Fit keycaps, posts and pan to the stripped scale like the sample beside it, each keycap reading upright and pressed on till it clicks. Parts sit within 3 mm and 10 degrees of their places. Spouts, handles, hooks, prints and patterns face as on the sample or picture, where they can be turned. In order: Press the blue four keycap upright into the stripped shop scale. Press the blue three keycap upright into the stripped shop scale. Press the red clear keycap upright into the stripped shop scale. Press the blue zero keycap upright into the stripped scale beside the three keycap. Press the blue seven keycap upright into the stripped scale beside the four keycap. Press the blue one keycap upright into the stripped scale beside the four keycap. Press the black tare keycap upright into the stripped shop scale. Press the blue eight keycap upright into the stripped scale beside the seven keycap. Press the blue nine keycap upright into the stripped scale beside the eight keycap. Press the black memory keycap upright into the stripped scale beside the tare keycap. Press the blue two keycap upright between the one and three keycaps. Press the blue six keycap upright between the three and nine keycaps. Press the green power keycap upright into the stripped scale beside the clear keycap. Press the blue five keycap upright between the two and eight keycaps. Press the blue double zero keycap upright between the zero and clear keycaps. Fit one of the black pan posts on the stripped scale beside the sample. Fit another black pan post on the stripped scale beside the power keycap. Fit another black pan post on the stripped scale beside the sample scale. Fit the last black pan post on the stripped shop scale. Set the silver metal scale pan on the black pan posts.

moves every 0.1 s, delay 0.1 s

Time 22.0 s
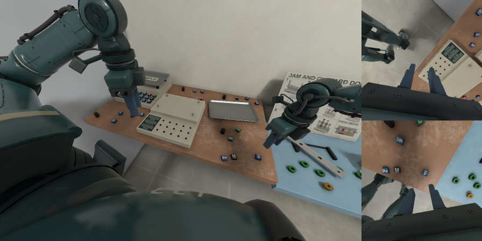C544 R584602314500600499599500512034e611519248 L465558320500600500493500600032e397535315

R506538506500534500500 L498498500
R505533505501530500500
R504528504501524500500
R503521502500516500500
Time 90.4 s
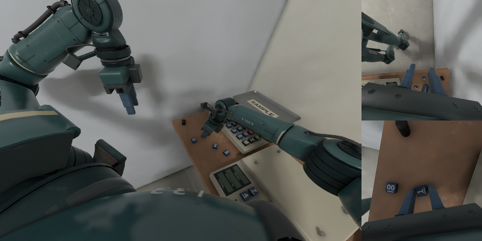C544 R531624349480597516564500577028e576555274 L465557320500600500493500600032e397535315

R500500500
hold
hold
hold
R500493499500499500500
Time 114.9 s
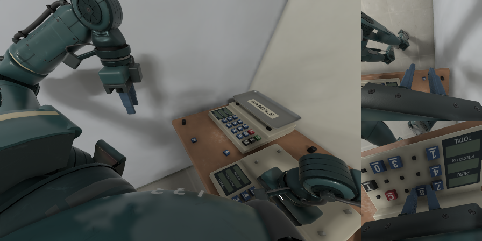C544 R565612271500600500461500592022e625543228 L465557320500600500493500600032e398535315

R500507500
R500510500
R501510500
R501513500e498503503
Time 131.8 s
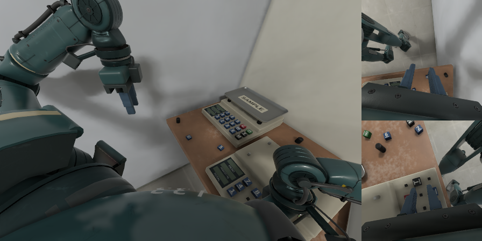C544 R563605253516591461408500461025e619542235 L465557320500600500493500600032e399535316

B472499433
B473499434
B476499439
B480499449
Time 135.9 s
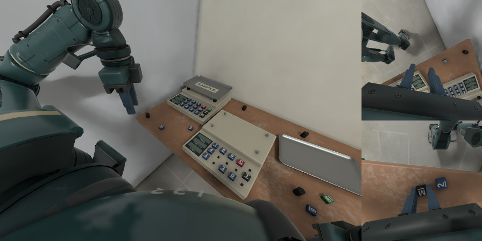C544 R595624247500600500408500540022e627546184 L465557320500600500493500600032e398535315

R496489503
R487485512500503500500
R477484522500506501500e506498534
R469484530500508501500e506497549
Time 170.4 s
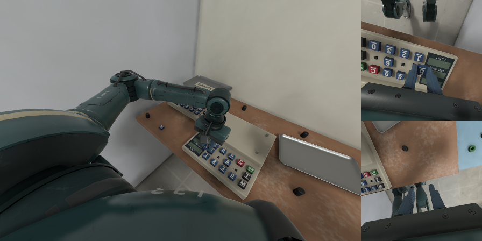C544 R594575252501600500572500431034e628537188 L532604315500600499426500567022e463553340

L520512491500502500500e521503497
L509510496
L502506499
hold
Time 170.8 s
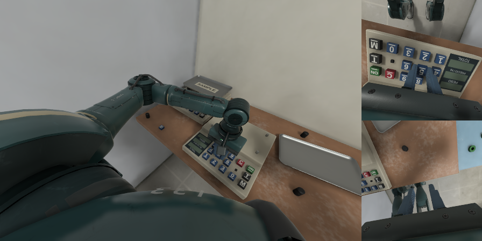C544 R594575252501600500572500431034e628537188 L539609311500600499427500569022e469554339

hold
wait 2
L501501502
L502501503
L501502503
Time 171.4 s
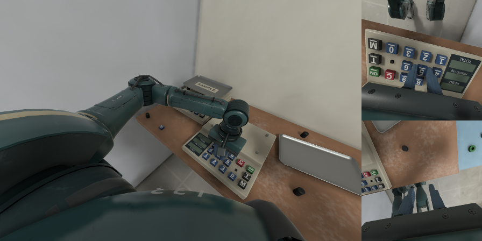C544 R594575252501600500572500431034e628537188 L539609311500600499427500569022e469554339

L500502502
L500503501
L500504500
L500506500
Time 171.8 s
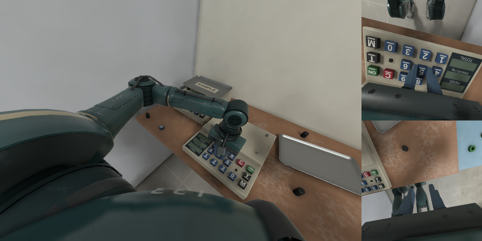C544 R594575252501600500572500431034e628537188 L540610312500600499427500569022e469555339

L500507500
L500509500
L500511500
L500512501
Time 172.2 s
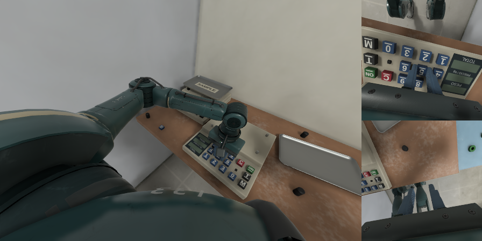C544 R594575252501600500572500431034e629537188 L540612312500600500427500569022e469556339

L500514501
L500515501
L500514501
L500507501
L500501501
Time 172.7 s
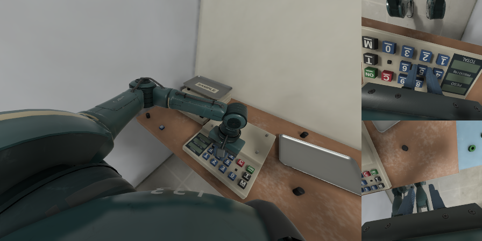C544 R594575252501600500572500431034e629537188 L540612312500600500428500569022e469556339

L500499501
hold
hold
hold
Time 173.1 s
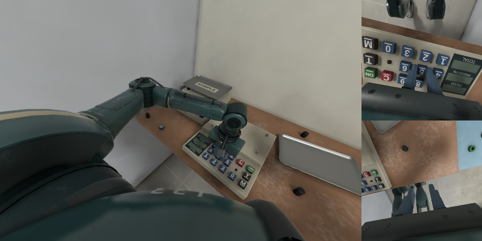C544 R594574252501600500572500431034e628536188 L539612312500600500427500569022e469556339

L500499501500500500510
L500499501500500500504
hold
hold
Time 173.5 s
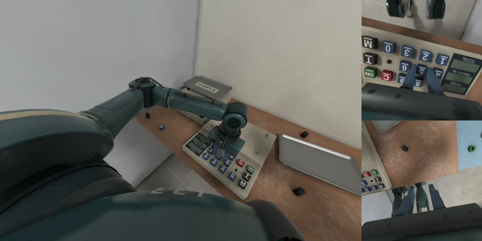C544 R594574252501600500572500431034e628537188 L539612312500600500427500569026e469556339

L500499499
L500494500
L498489502500499500506
L489484508500492500500
L478482516500484500500
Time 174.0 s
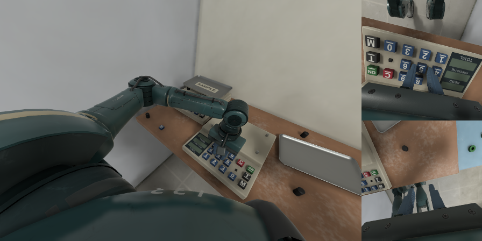C544 R594575252500600500572500431034e628537188 L538608313500600500426500567032e466554340

L466485526500476500500
L458491533500469501500e450492502
L454497536500466501500e446491498
L452501536500465501500
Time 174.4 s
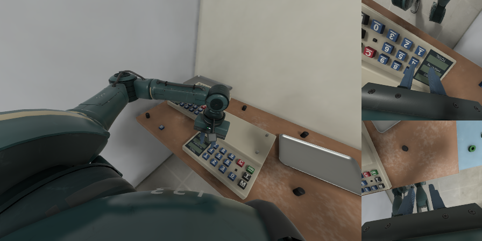C544 R594574252500600500572500431034e628537188 L523602325500600500405500532032e445550340

L451504536500465501500
L452506537500466501500
L453508537500466501500
L452510536500465501500
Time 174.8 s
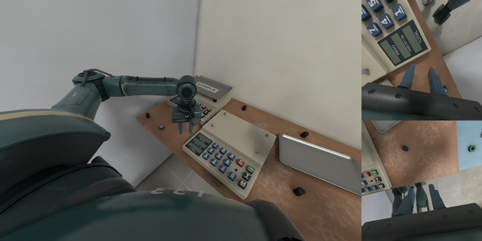C544 R594574252500600500572500431034e628536188 L501604341501600499402500479032e423549334

L452513536501466501500
L454516535501468501500
L462518529500473501500
L471518522500479500500
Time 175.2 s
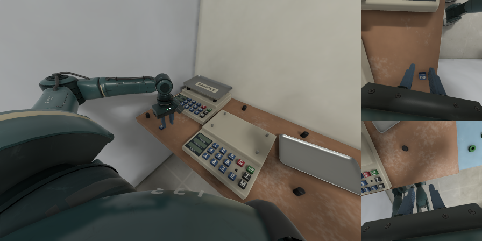C544 R594574252500600500572500431034e628536188 L481610357500600500425500434032e411548326

L483516513501487500500
L492513506501494501500
hold
L500502500500500500500
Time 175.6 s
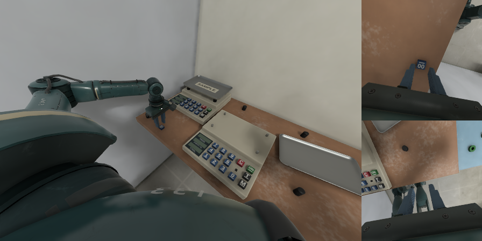C544 R594574252501600500572500431034e628536188 L474617362500600500437500422032e409549325

hold
hold
L501503500
L503507499e504499503
L503511499
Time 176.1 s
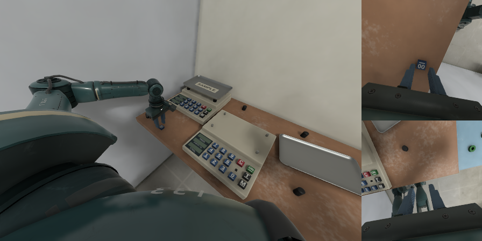C544 R594574252501600500572500431034e628536188 L474618361500600500437500422032e410549326

L502511499
L501509499
L500505500
hold
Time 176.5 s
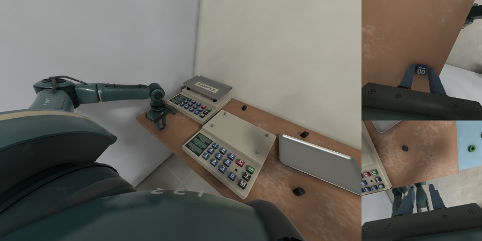C544 R594574252501600500572500431034e628536188 L475622361500600500437500422032e411550326

hold
L500500500500500500478
hold
hold
hold
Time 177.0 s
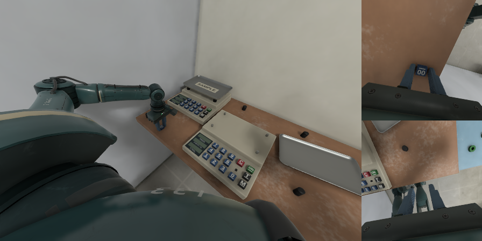C544 R594574252501600500572500431034e628537188 L475623361500600500437500422023e410550326

hold
hold
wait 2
L501494500500501500500
L503488498500502500500
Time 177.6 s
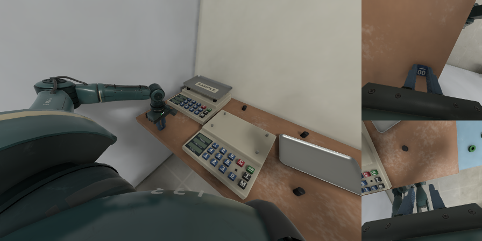C544 R594574252501600500572500431034e628537188 L475622361500600500437500422022e410550326

L511482491500507500500
L522479483500513500500
L534479473500520500500
L543481466500526500500
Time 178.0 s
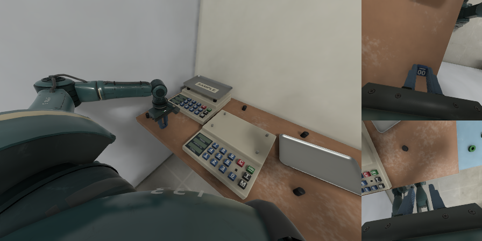C544 R594574252501600500572500431034e628537188 L482614356500600500426500433022e414549328

L547483463499529500500e532501518
L549486461499529500500e538501519
L549489461499529499500e543504517
L549491461499530499500e548505515
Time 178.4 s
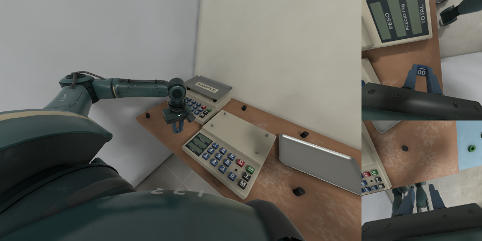C544 R594574252501600500572500431034e628536188 L503607339499600500404500471022e430550336

L549492460500530499500e553502513
L549493460500530499500e557502509
L549495461499530500500e560503504
L549497461499529500500e559501500
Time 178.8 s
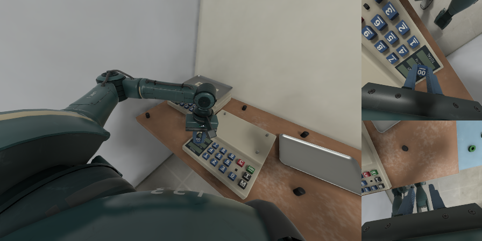C544 R594574252501600500572500431034e628536188 L528603319499600500403499523022e455552341

L548500460499529499500
L546502462500528499500
L540506468500524499500
L531509474499519499500
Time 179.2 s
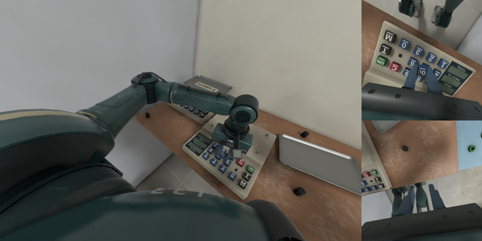C544 R594574252501600500572500431034e628536188 L547604303499600500420499560022e480552336

L519510484499512499500
L509510493500506499500
L503506498
L501502499
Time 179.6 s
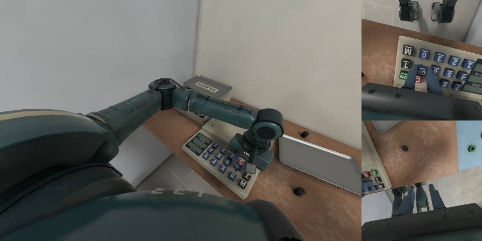C544 R594574252501600500572500431034e628536188 L553608299499600500428500570022e486555334

hold
hold
hold
L500502501
L500505501
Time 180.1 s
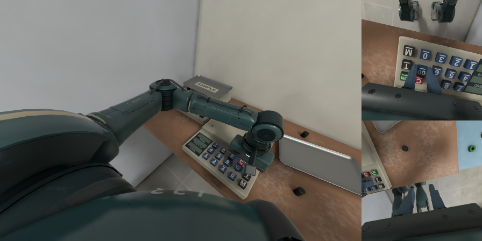C544 R594574252501600500572500431034e628536188 L553608299500600500428500570022e486555334

L500506500
L500505500
L500505500
L500507500
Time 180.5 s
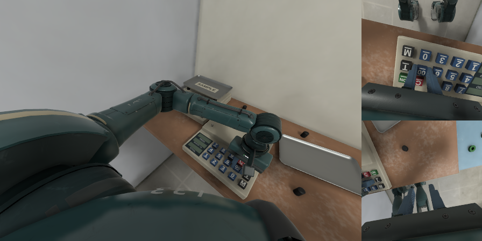C544 R594574252501600500572500431034e628536188 L553611299499600500428500570022e486556333

L500508500
L500509500
L500512500
L500514500
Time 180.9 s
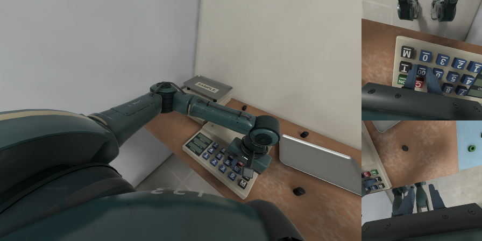C544 R594574252501600500572500431034e629537188 L554612299500600501428499570022e487557333

L500515500
L500514500
L500507500e498500501
L500500500
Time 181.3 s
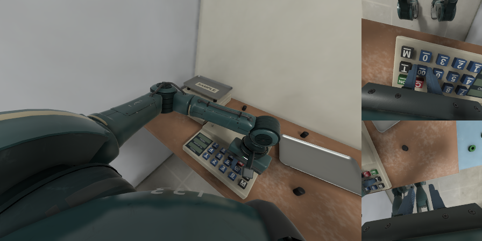C544 R594574252501600500572500431034e629537188 L553612299500600501428499570022e487556334

L500499500
hold
hold
hold
